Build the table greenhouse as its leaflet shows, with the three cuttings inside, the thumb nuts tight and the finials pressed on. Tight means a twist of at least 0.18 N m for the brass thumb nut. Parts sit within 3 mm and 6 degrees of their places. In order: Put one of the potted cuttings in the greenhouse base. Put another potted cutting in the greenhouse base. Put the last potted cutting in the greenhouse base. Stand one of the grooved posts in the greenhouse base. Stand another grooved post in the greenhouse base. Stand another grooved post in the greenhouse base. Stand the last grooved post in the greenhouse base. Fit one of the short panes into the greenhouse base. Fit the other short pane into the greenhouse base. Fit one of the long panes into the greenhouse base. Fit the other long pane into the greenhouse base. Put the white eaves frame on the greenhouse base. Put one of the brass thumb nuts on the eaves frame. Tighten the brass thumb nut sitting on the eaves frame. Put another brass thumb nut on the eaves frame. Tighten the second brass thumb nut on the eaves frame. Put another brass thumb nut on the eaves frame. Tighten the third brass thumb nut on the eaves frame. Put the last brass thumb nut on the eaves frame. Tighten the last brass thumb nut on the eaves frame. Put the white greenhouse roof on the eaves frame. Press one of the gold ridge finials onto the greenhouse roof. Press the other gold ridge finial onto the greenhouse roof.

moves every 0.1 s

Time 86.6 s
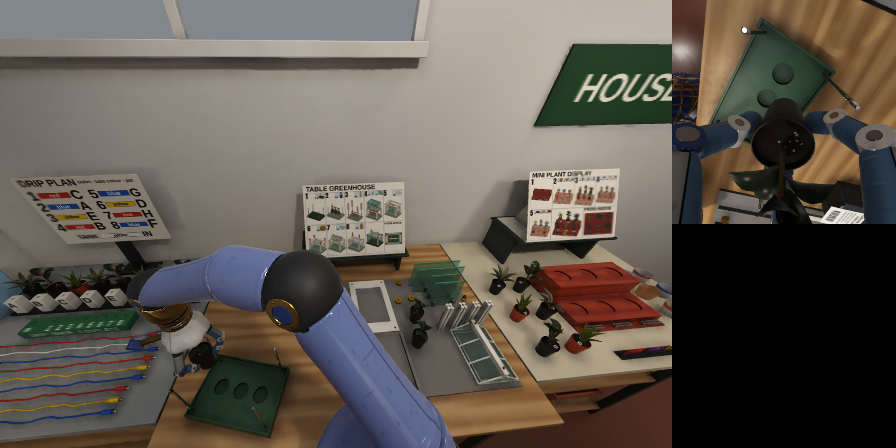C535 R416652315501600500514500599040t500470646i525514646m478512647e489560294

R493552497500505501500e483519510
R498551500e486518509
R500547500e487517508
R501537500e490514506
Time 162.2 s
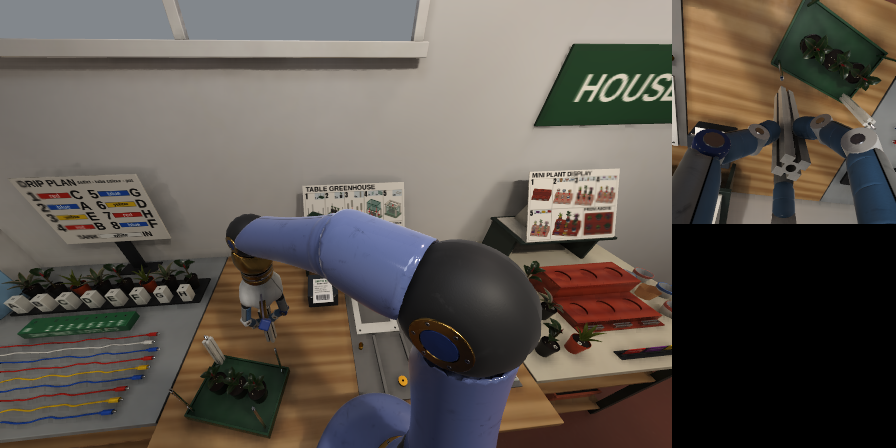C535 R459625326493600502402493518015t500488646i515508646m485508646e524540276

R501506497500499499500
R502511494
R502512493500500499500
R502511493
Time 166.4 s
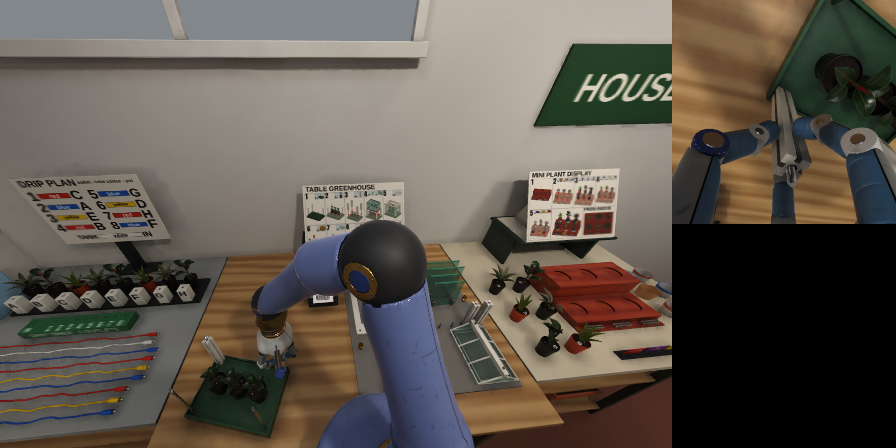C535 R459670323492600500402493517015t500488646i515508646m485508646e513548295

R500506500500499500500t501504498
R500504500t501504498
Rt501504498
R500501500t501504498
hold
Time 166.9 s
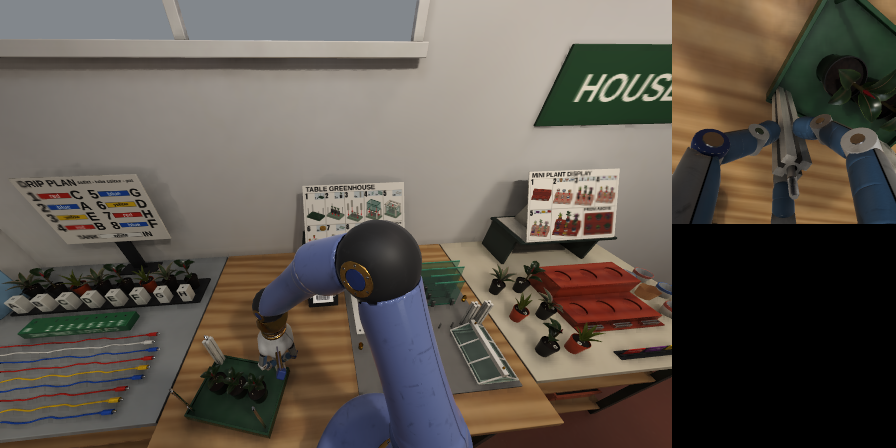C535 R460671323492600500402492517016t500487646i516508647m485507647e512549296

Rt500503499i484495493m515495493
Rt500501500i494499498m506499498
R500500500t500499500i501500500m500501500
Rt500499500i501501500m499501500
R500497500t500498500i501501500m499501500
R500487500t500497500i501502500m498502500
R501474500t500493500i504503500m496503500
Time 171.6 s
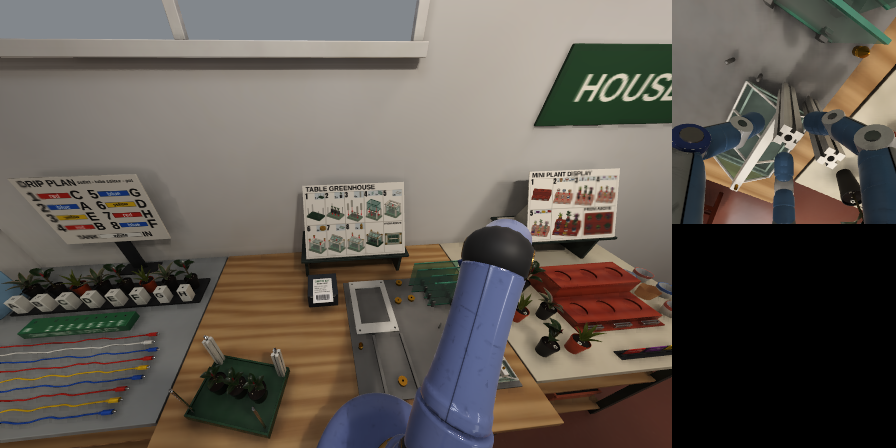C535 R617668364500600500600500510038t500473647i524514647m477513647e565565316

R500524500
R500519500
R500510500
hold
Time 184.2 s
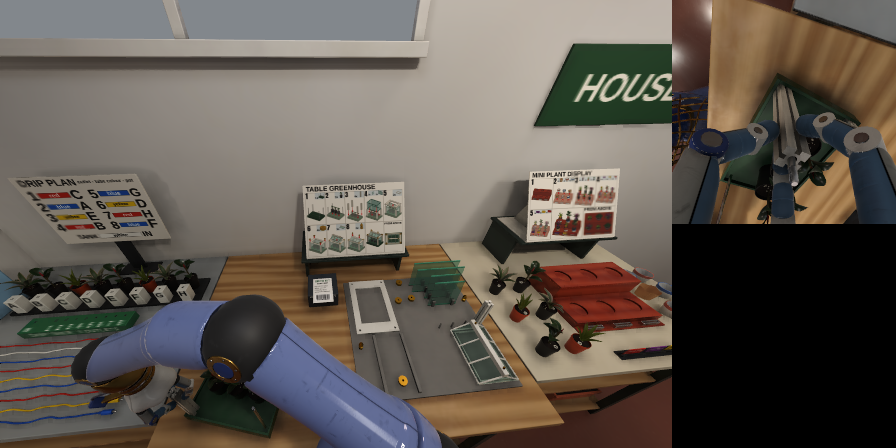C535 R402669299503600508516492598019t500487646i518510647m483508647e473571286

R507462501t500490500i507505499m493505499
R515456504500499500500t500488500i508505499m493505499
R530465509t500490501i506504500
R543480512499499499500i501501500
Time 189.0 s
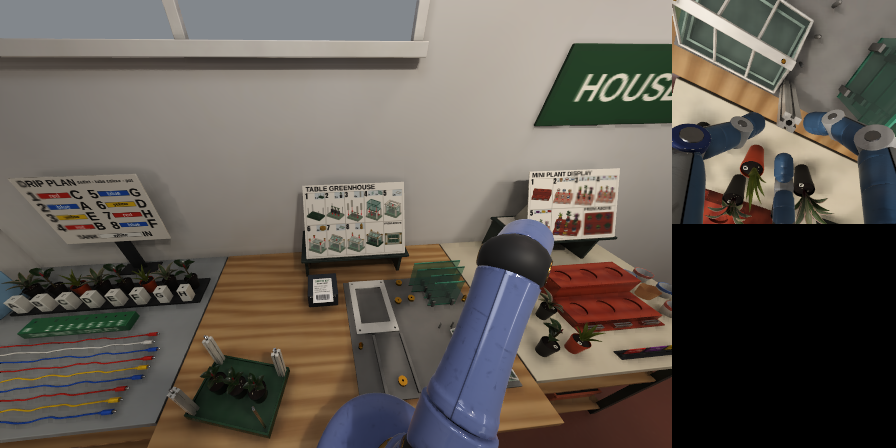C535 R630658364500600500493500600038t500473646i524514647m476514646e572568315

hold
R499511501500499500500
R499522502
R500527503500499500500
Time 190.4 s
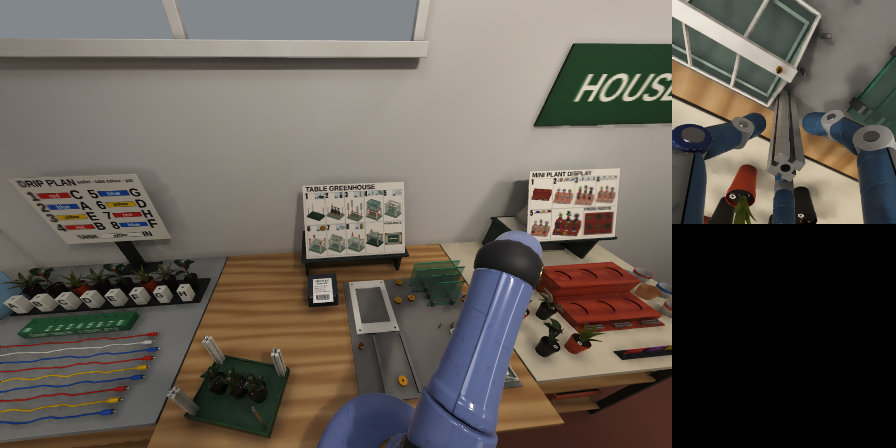C535 R630674365500600500492500600035t500475646i522513647m478513646e575574318

Rt500505500i496497500m504498500
Rt500505500i496498500m504498500
Ri496498500m504498500
Rt500505500i496498500m504498500
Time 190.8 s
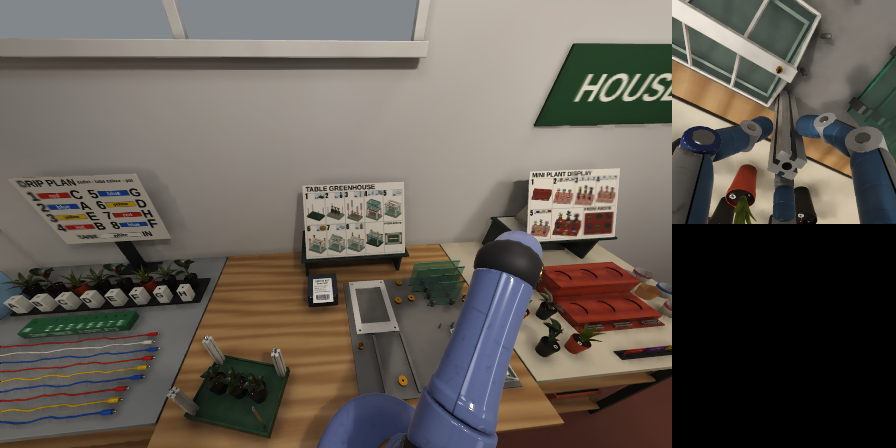C535 R630674365500600500492500600024t500481646i518510647m482510647e575574318

Rt500505500i496498500m504498500
Ri499500500m500500499
Rt500505500m500500499
Rt500502499i495498498m504498498
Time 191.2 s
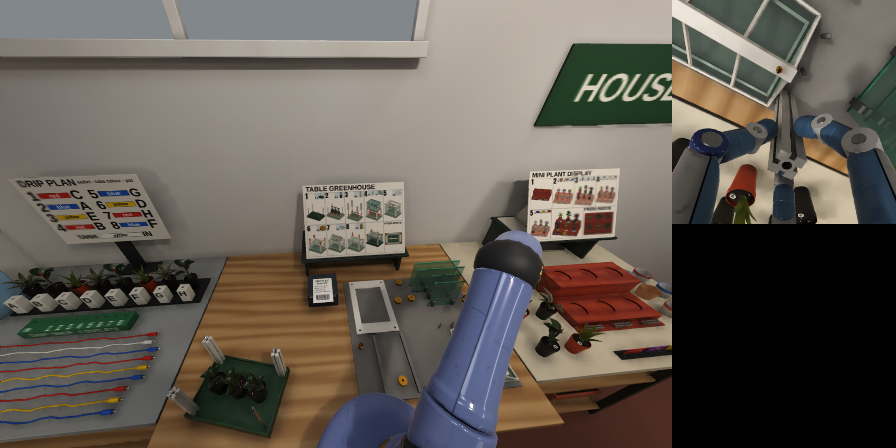C535 R630674365500600500492500600020t500486647i517510647m482510647e575574318

Rt500506497i489493495m512494496
Rt500509495i483490491m518490492
Rt500511494i482490490m518490491
Ri482492490m517492491
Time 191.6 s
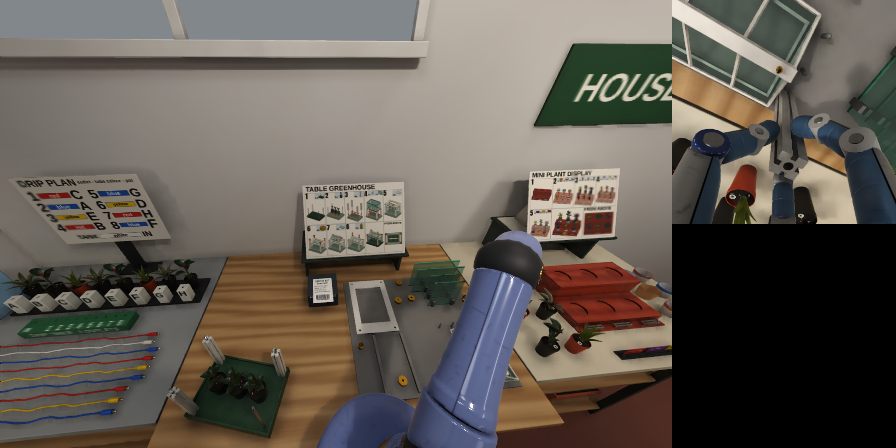C535 R630674365500600500492500600015t500488646i515507646m485508646e575574318

Ri482493490
hold
Rm517493491
hold
R500498500
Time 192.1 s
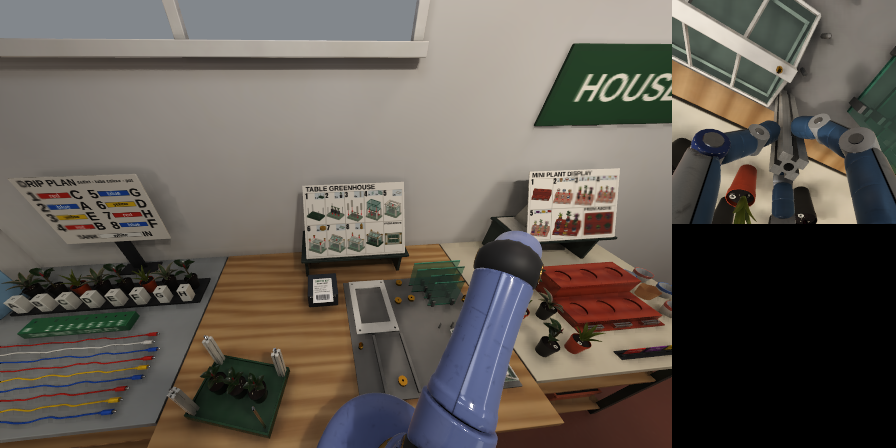C535 R630674365500600500492500600014t500488645i515507646m485508646e575574318

R500487500
R500473500
R500459499
R500450499i482494490m517494491
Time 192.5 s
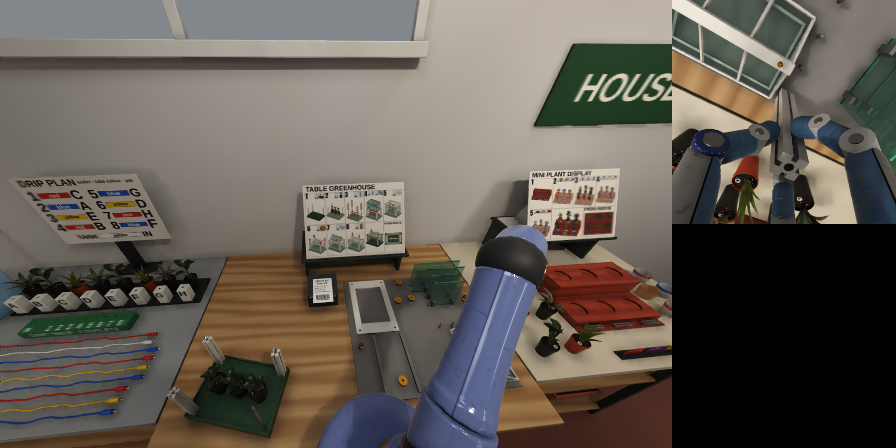C535 R630664365500600500492500600014t500488645i515507646m485508646e573570316

R500446500
R498445500
R493447499500499500500
R486450496500498500500
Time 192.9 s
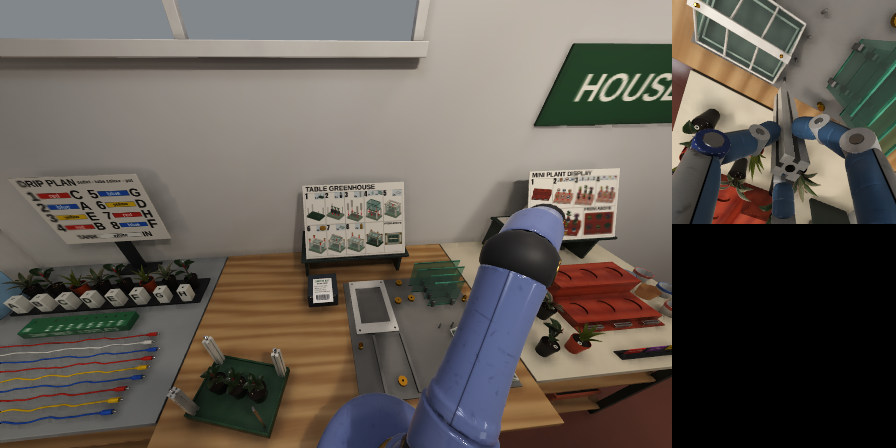C535 R628640365500600500491500600014t500488645i515508646m485508646e569563311

R474457493500497500500
R463466491499496501500
R454478490499495501500
R449489489500494500500
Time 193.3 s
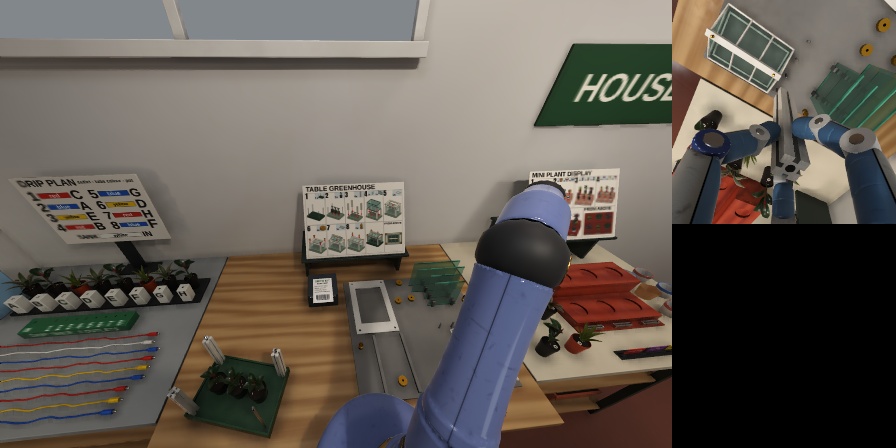C535 R614626361500600500485500599014t500488645i515508646m485508646e559552302

R447496488500494500500t500509496i481494491m518494491
R447498488499494501500
R447500489499494501500
R447501488499494501500
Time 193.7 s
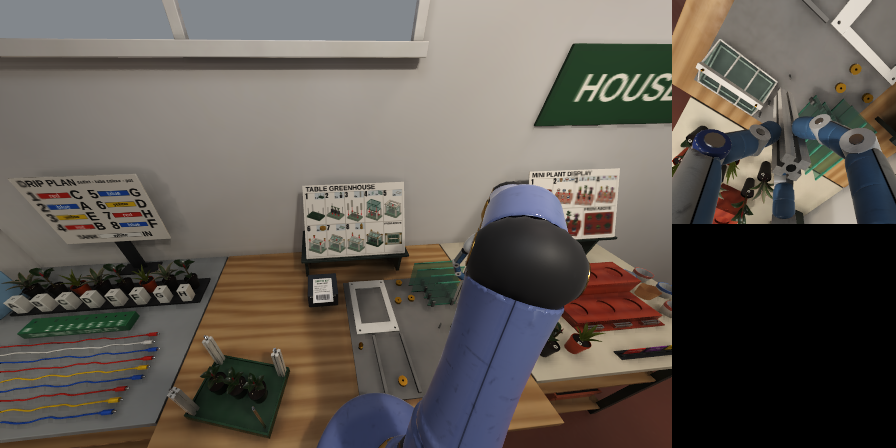C535 R591625356501600501477500597014t500489645i515508647m485509646e547543290

R447500487499494501500
R448500486499493501500i480494490m518494491
R447500485500492500500
R447500483500491500500
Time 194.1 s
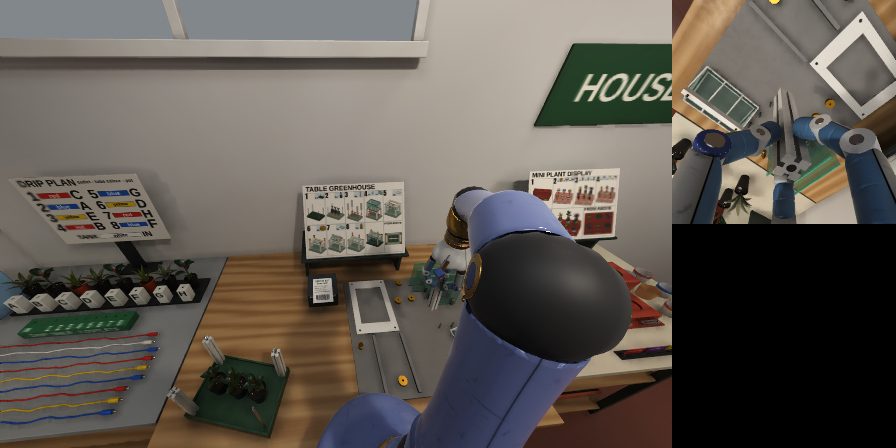C535 R568625350501600500467500594014t500489645i515508647m485509646e539539277

R448500482499490501500
R449500481499490501500
R450500481499490501500
R449500480500489501500
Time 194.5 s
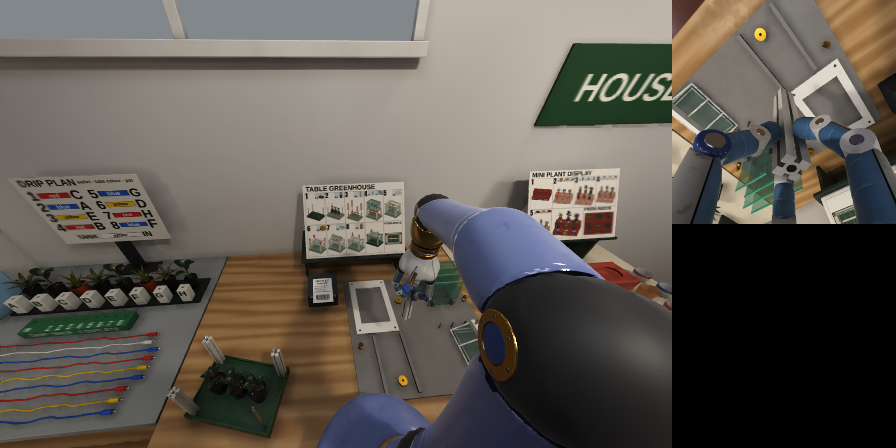C535 R547625342501600500453500588014t500489645i515509647m485509646e536538264

R449500479500488501500
R450500478499488501500t500507496m519495491
R450500478499488501500
R450500478499487501500
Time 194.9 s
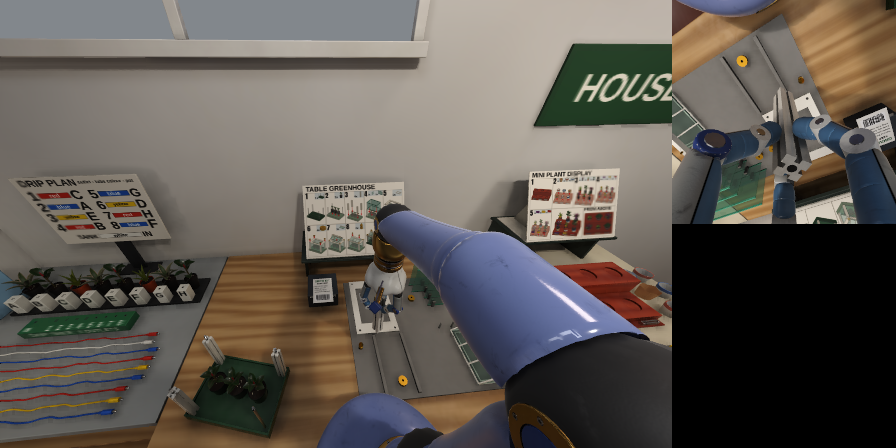C535 R525625332501600501438500579015t500489645i515509647m485509646e535538255

R450500477499487501500
R451500476499487501500
R451500476499486501500
R451500476499486502500
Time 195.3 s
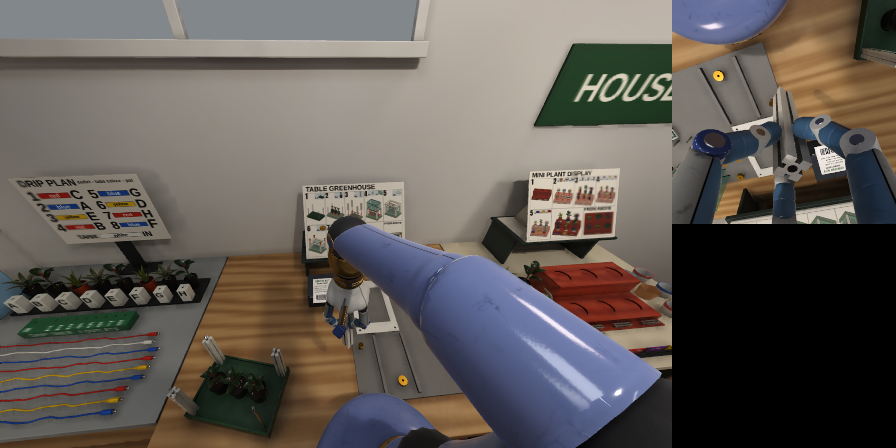C535 R504625322502600500424501565015t500489645i515509647m485509647e535538251

R450500476499486502500
R451500475500486501500
R451499474500485501500
R451500474499485501500
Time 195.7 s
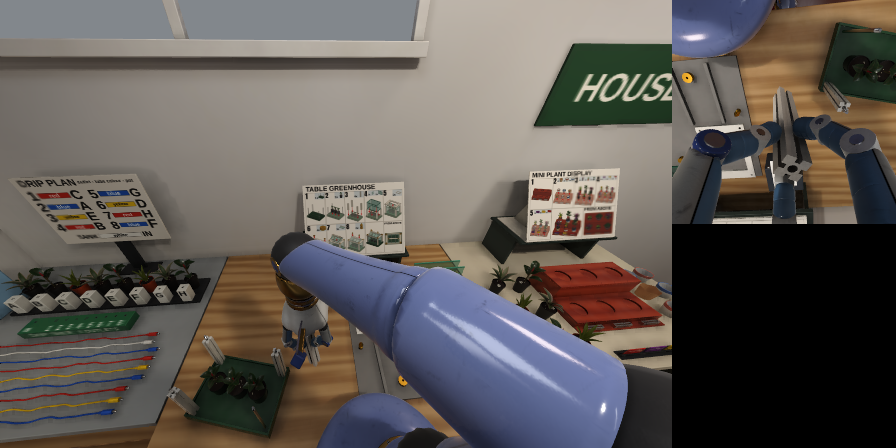C535 R483625311501600501412501548015t500489645i515509647m485509647e534538252

R451500474499485501500t500506497i480494489m519494490
R451500474499485502500
R454500475499486502500
R458500477499487501500
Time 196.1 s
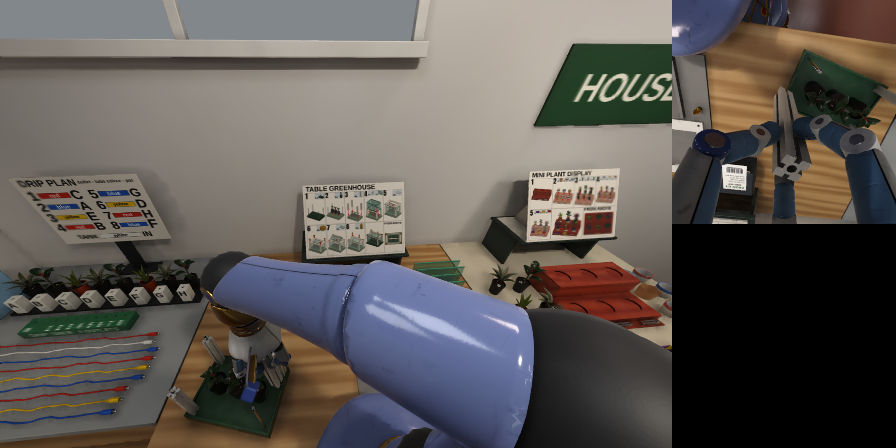C535 R463625300501600501404501528015t500489645i515508647m485509646e530538260

R467500482499490501500
R477500488499493501500
R488500494
hold
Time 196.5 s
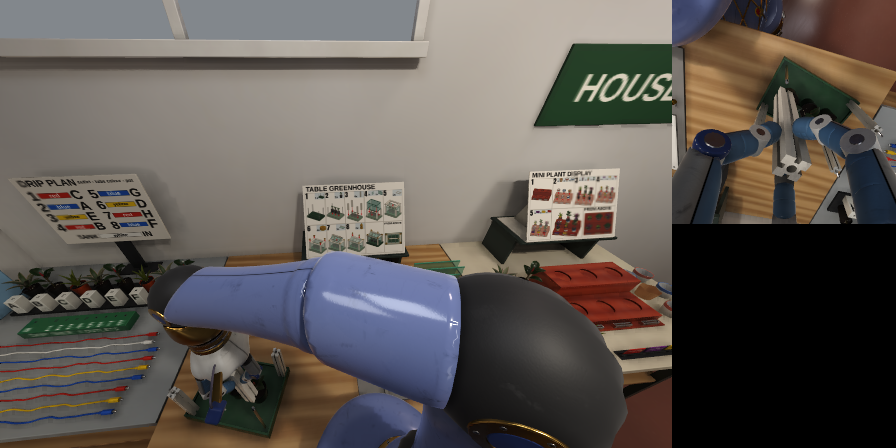C535 R453625294501600500401501517015t500489645i515508647m485509646e525538267

R499500500500499501500
hold
Rt500505497i480495489
R501501500
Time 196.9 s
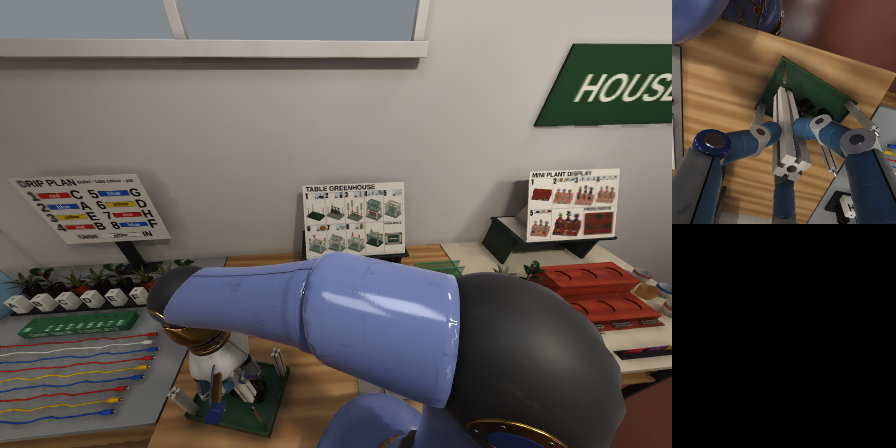C535 R453625294500600500401500516015t500489645i515508646m485509646e525538266

R503506497500500502500
R504511494500500504500t500505498m520495490
R504512493501500505500
R504511494501500504500
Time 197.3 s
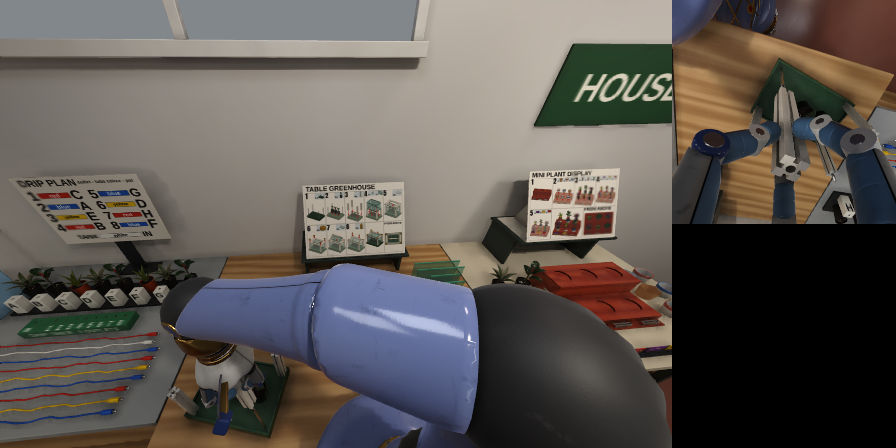C535 R454628292497600500401497516015t500488645i515508646m485509646e527538263

R503507496500500502500
hold
hold
hold
R500500501
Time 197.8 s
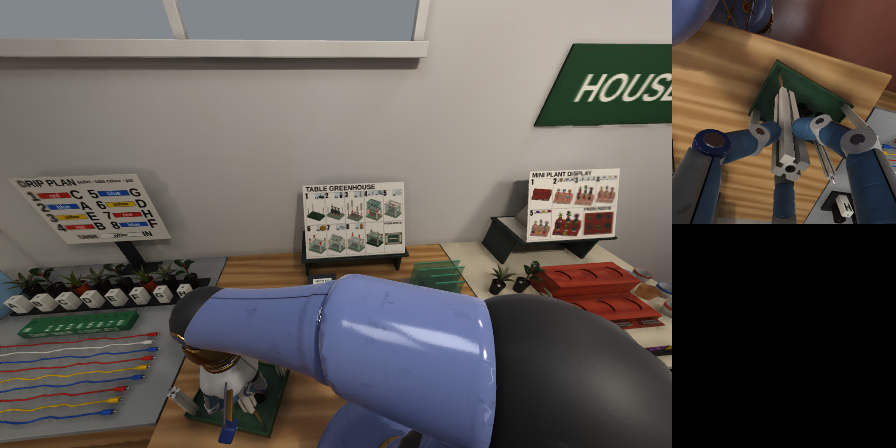C535 R455631291494600501402494516015t500488645i515508646m485509646e528538262

R501502501
R502503501
R501504500
R500504500
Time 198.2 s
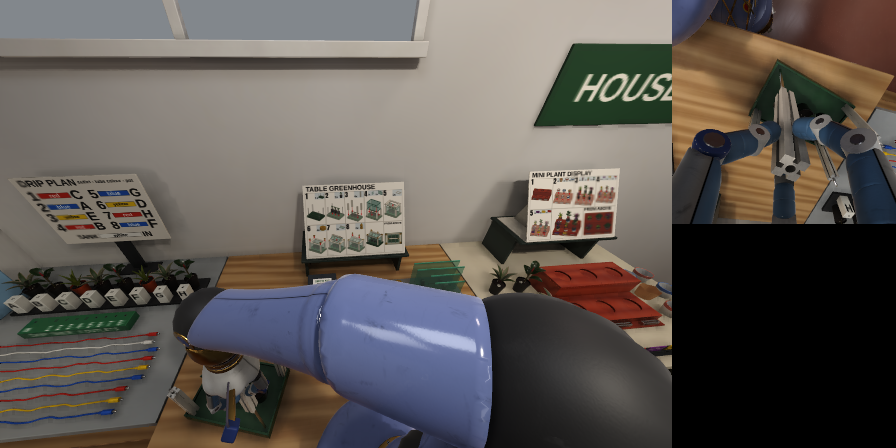C535 R455632291494600501402494516015t500488645i515508646m485509646e528538262

R500505500t500504498i479495490
R500505500
R500504500
R500504500
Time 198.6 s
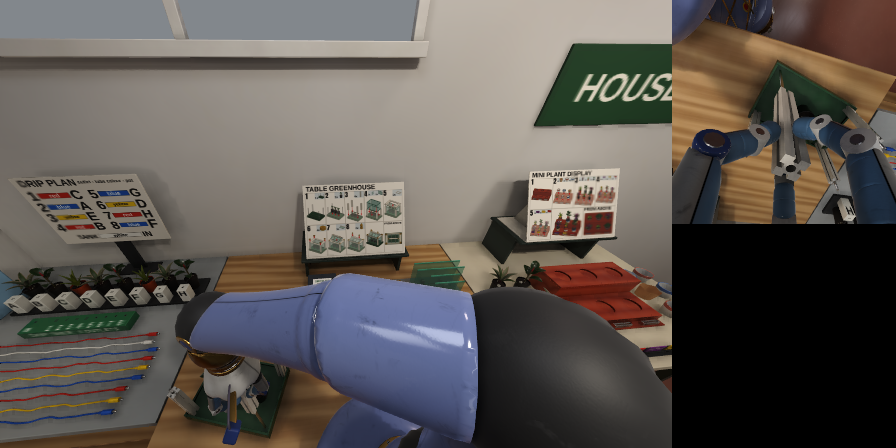C535 R455634291494600501401494516015t500488645i515509646m485509646e527538263

R500505500i479495489
R500505500
R501504500
R500499500
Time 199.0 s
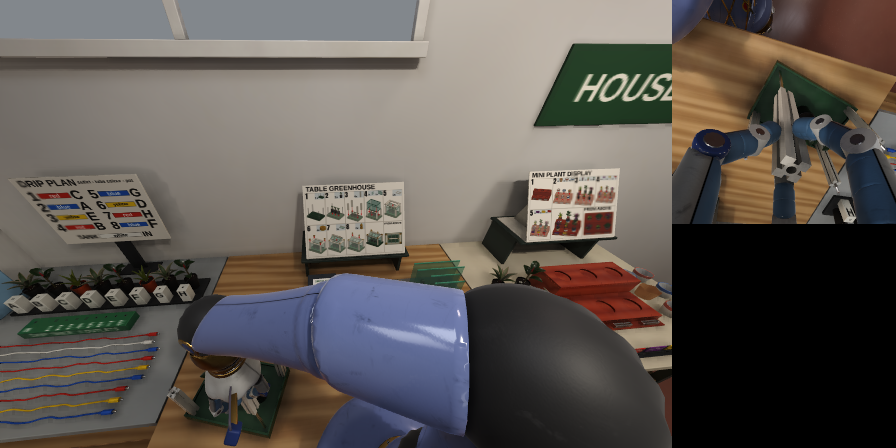C535 R455636291494600501402494516015t500489645i515508646m485509646e527538264

R500499500
hold
hold
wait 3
R500499500m521495489
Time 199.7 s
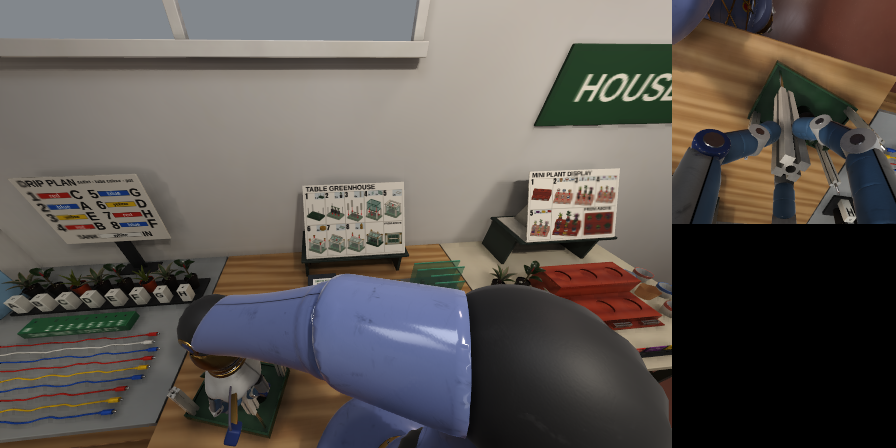C535 R455635291494600501402494516015t500488645i515508646m485509646e527538264

R500498500
hold
hold
R500502499
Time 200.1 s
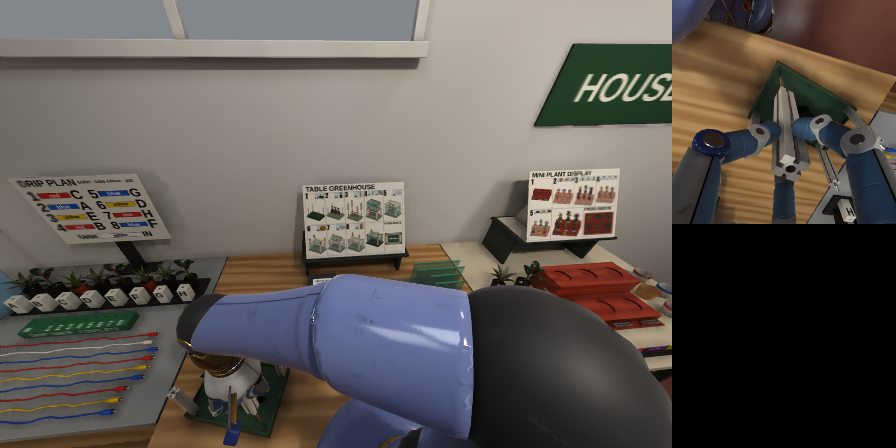C535 R455635291494600501402494516015t500488645i515508646m485509646e527538263

R500503499
R500504500
R500500500
Ri479496490
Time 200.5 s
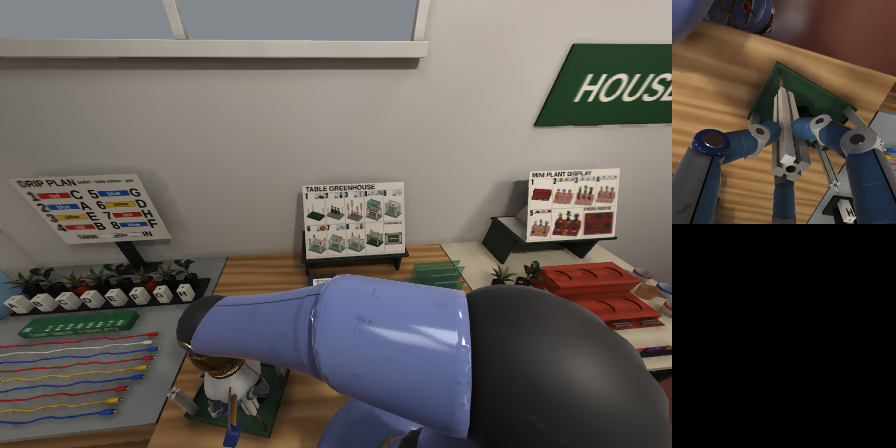C535 R455635291494600501402494516015t500488645i515508646m485509646e527538264

hold
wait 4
R501499501
R501498501
hold
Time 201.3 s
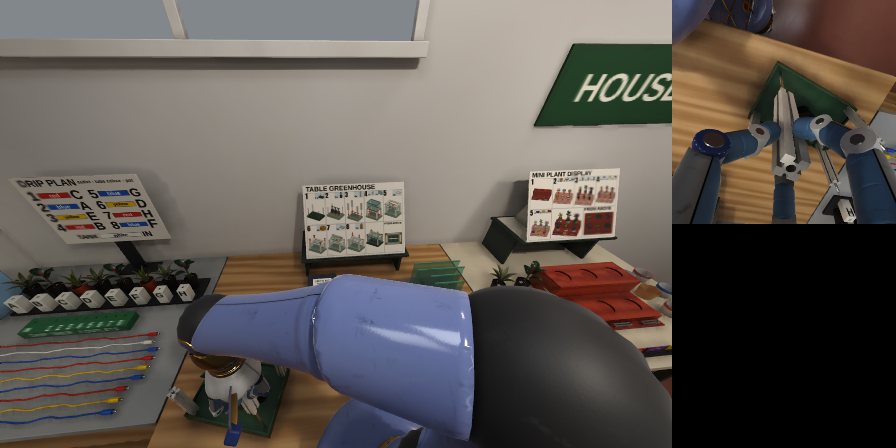C535 R455635291494600501402494516015t500488645i515509646m485509646e527538263

R501499500
R501501500
R501503500
R500504500
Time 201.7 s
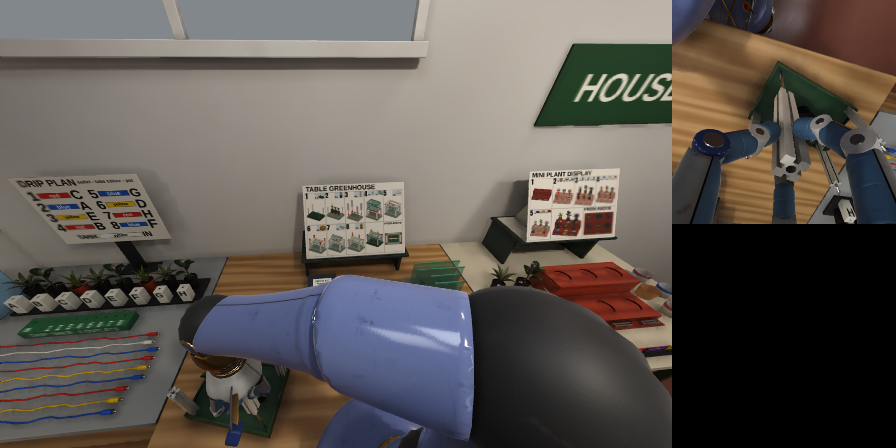C535 R455636291494600501402494516015t500489645i515509646m485509646e527538263

R500500500
Rt500503499m520495490
R500500500i479495489
hold
Rt500504498
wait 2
R500499500
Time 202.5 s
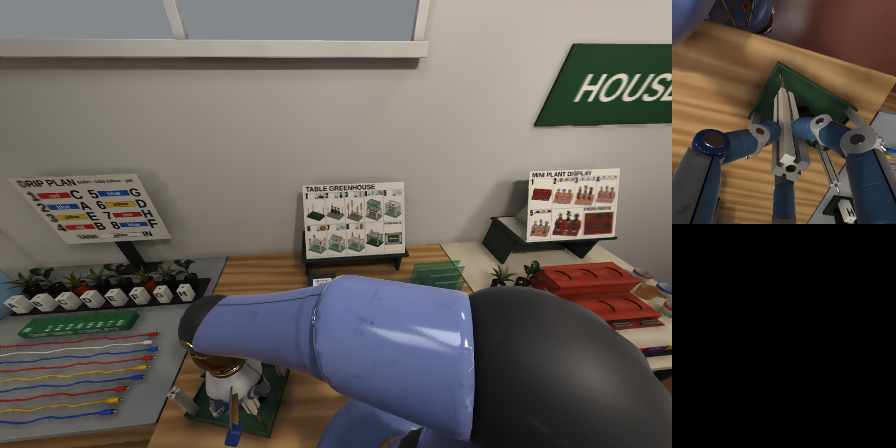C535 R455635291494600501402494516015t500488645i515508646m485509646e527538263

hold
R500498500
R500499499
R500501499
R500502500
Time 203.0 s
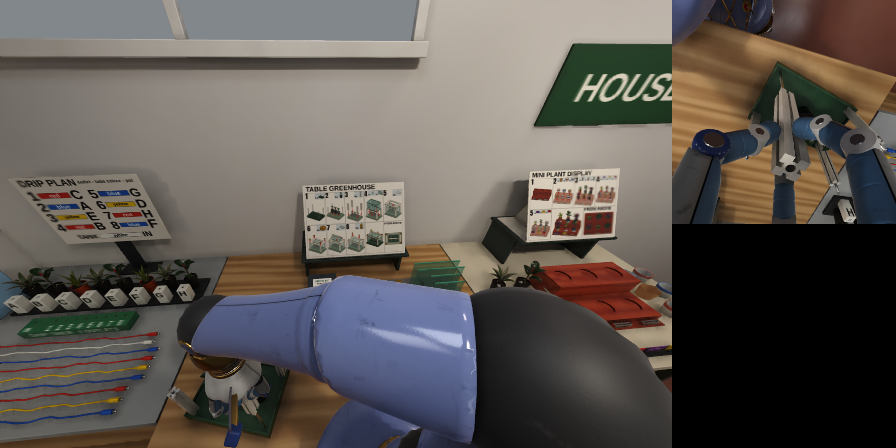C535 R455635291494600501402494516015t500488645i515508646m485509646e527538263

R500503500
R500504500
R500503500
R500501500
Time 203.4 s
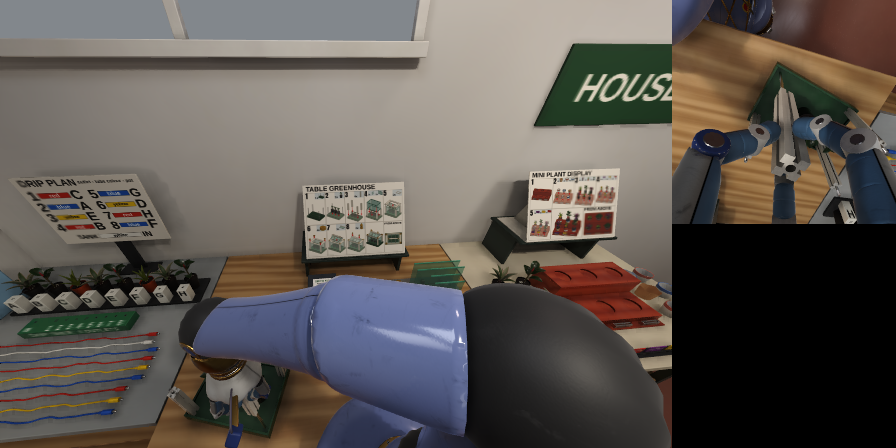C535 R455637291494600501402494516015t500488645i515508646m485509646e527538264

hold
hold
R500513500
R500527500
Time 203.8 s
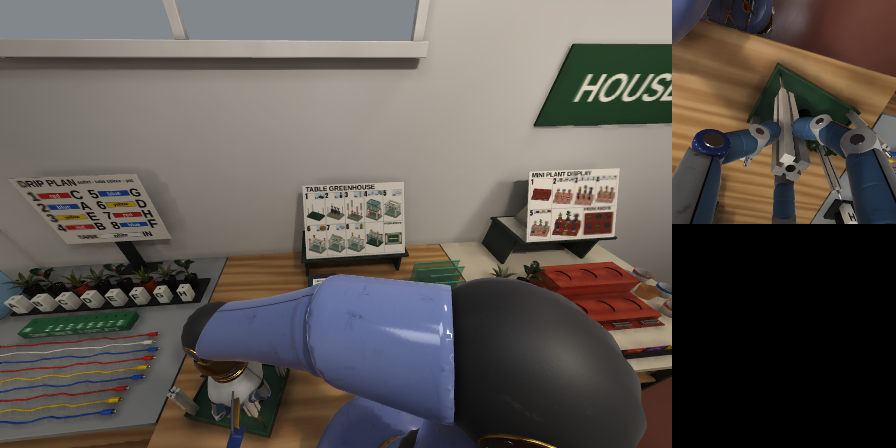C535 R455641291494600501402494516015t500488645i515508646m485509646e526538265

R499538501
R500543500
R499542500
R499537500501500501500
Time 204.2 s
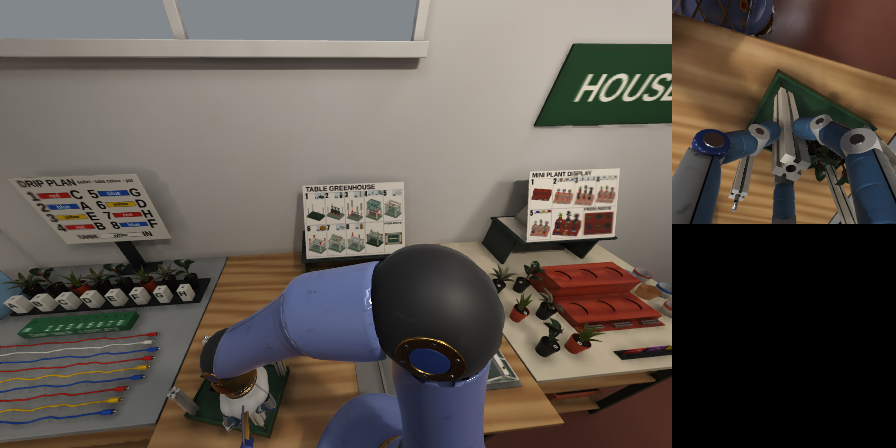C535 R455658291494600501401494516015t500488645i515508646m485509646e518541276

R498530500
R499522500501500500500
R499512501
R499504500
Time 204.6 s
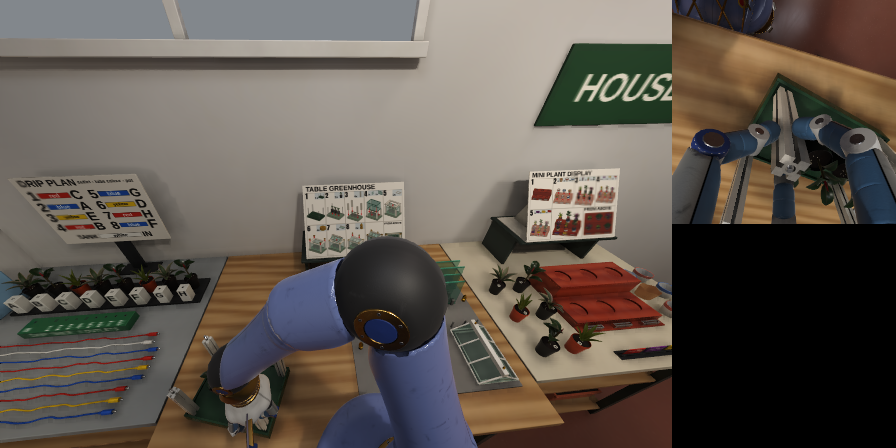C535 R454667291495600502401495516015t500488646i515508646m485509646e512543282

hold
hold
R500502501
R500505502
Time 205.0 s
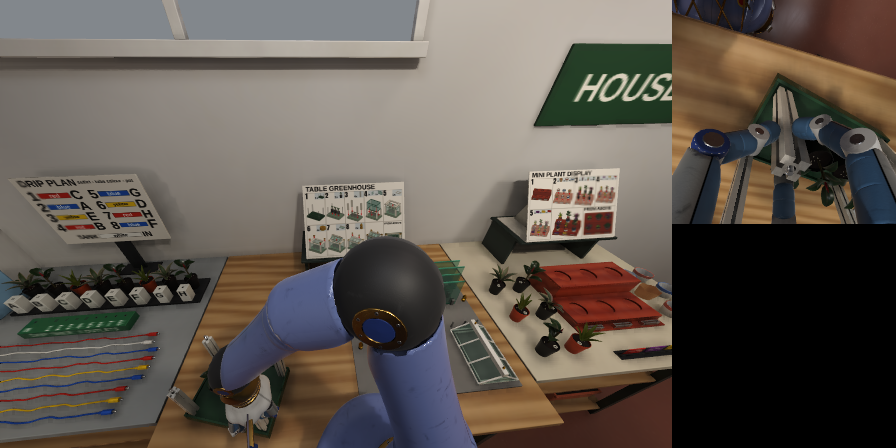C535 R454667291494600502401494516015t500488645i515508646m485509646e512544282

R500507502
R500508501
R501508500
R501507500501499500500
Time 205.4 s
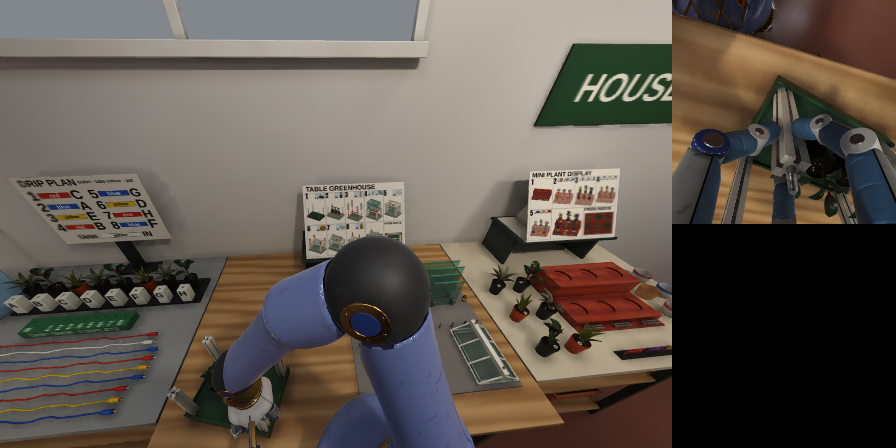C535 R455671291494600502401494516015t500488645i515508646m485509646e510545284

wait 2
Rt500503499i485495493m515495493
R500500500t500501500i494499498m505499498
R500499500t500499500i500501500m499500500
R500497500t500499500i501501500m499501500
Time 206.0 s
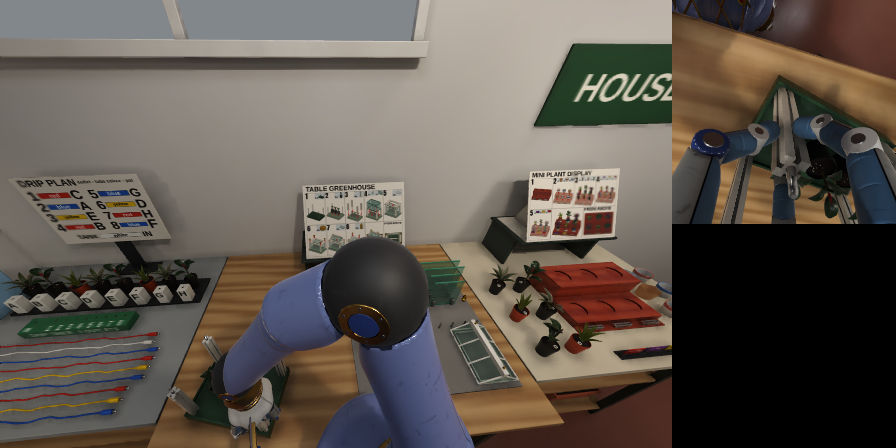C535 R455671291494600502401494515018t500487646i516509647m483509647e509545284

R500487500t500498500i501501500m499501500
R501473500t500497500i501501500m499501500
R503459501500501500500t500492500i504503500m496503500
R507452504499504500500t500492501i505504500m496503500
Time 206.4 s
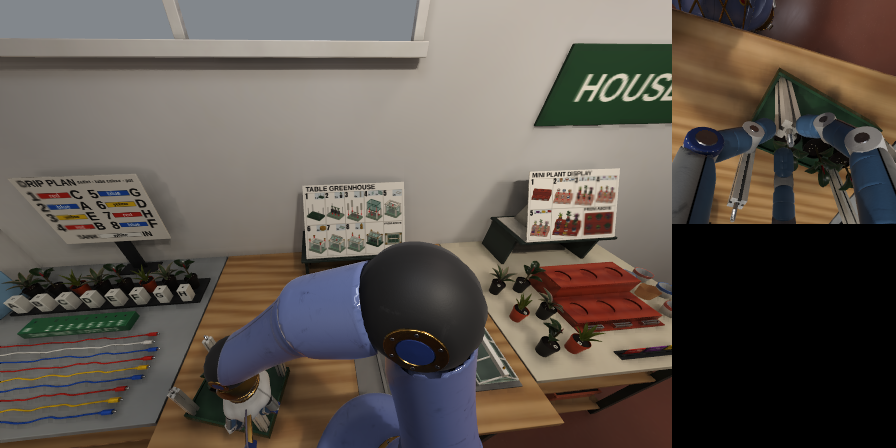C535 R456658292494600503402494517025t500482646i519511647m481511647e517541278

R520457513499512500500t500493501i504503500m497502500
R533469521498521499500i501501500m499500500
R542484527498527499500
R546495530498530499500t500499500
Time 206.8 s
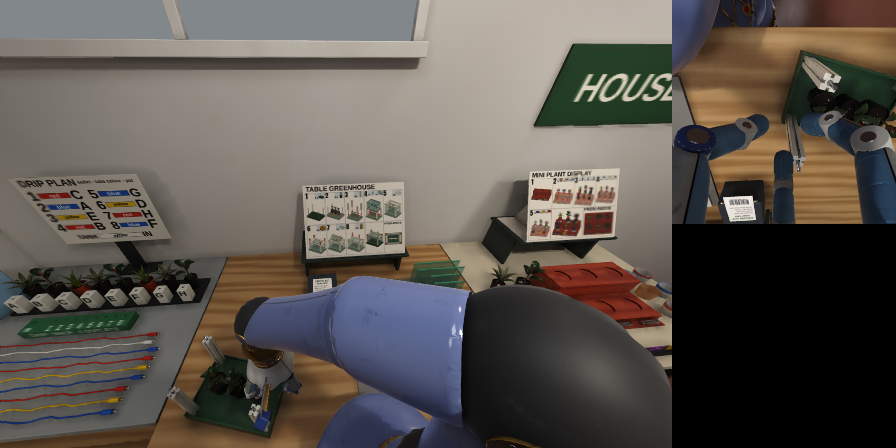C535 R470646301494600502412494547032t500477647i521512647m479512647e528538263

R548499531498531500500
R549500531498531500500
R549500530498531499500
R549500530499532498500
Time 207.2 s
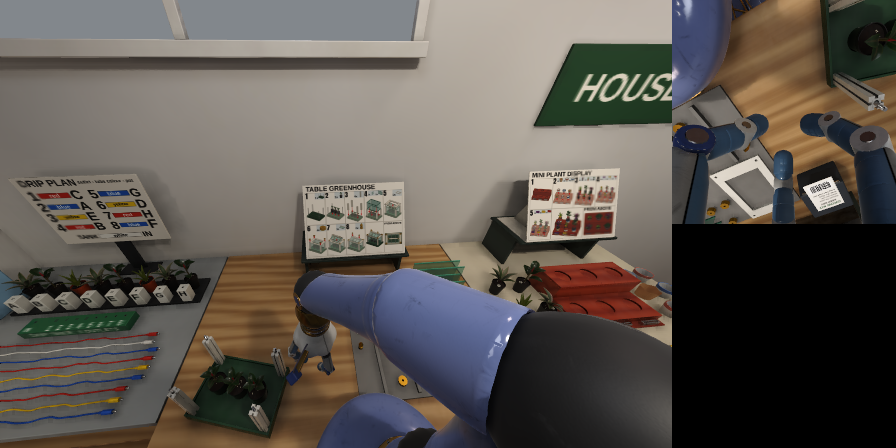C535 R490646314494600501442496581032t500476647i521512647m479512647e532538259

R549501531499532498500
R549501531499531499500
R549500531499531499500
R549500530499531499500
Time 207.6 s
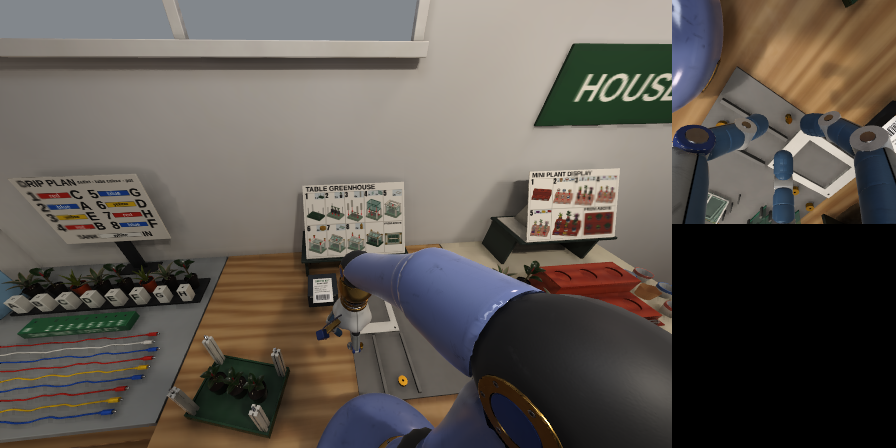C535 R511646328495600501485498599032t500476647i521512647m479512647e533538262

R549500531499531499500
R549501531499532498500
R549501530499532498500
R549500530500531499500
